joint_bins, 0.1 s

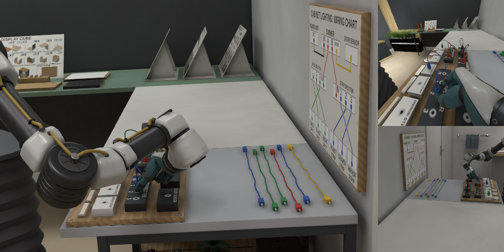R joints 1 52 104 106 -77 -21, 354 -264 873, -38 54 -75, 75 66 9, 0, tips 18 37 124, 17 58 126, 6 45 63, -10 43 56, -22 41 51. Torso joints 345. Base. Camera -452 -1299 1363, 67 70 -25, 71 -70 -6

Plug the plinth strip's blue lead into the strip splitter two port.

128 128 129 128 128 129 0 129 122 130 127 135 130 128 128 128 128 128 128 128 128 128 128 128 128 128
